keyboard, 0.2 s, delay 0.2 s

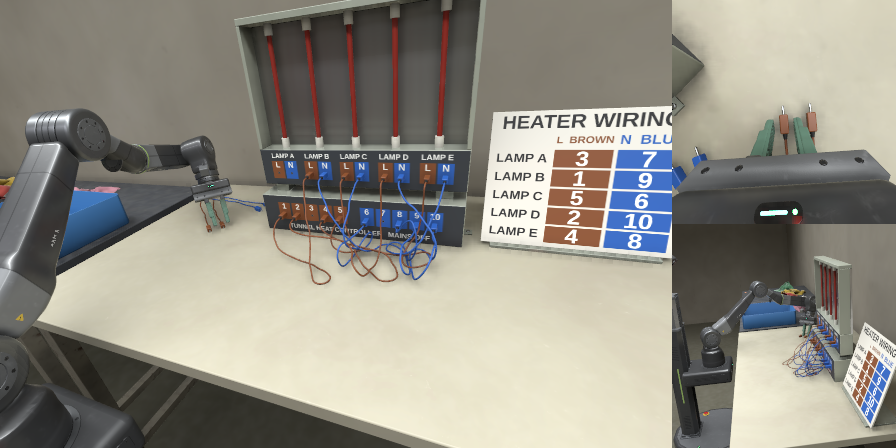R -395 410 897, 19 91 -38, -89 0 -46, 27. Base. Camera 430, -4 45 89, 100 9 0

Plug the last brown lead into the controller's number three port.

> x27
